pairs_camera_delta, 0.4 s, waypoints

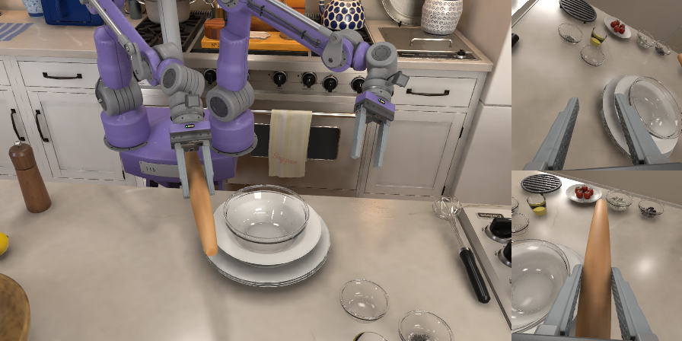R -110 38 836, 18 93 -32, -97 12 -20, 36. L 233 -28 910, -22 92 -33, -87 -34 -36, 48. Camera 661, 1 -83 -56

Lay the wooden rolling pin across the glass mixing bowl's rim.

R: position x=+97 y=-3 z=+10 rotation rx=+0.1 ry=-9.2 rz=-6.1 grip=-35 | L: position x=+0 y=+0 z=+0 rotation rx=+0.2 ry=-0.4 rz=+0.4
